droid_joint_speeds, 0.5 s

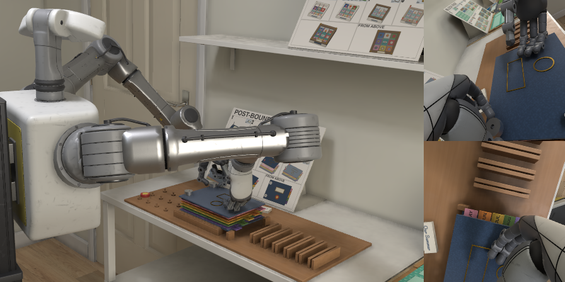R joints 87 43 -91 92 -78 46 -17, 603 60 121, 19 88 -44, -10 -43 -90, 40, tips 14 23 134, 25 78 136, 7 79 136, -11 79 131. L joints 99 64 -131 97 -22 13 119, 635 210 85, -1 0 -100, -61 80 1, 17, tips 16 -27 122, 17 -74 123, 7 -47 80, -11 -43 71. Torso joints 672. Base. Camera -328 -1236 697, 53 81 -26, 84 -54 3

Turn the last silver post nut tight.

[0.00, 0.00, 0.00, 0.00, 0.00, 0.00, 0.00, 0.51, 0.000, 0.000, 0.000, 0.000, 0.000, 0.000, -0.001, -0.002, -0.001, 0.000, 0.000, 0.000, 0.38, -0.22, -0.49, 0.56, 1.12, -1.13, 0.09, 0.83, 0.000, 0.000, 0.000, 0.000, 0.000, 0.000, 0.000, 0.000, 0.000, 0.000, 0.000, 0.000, 0.000, 0.000, 0.000, 0.000]
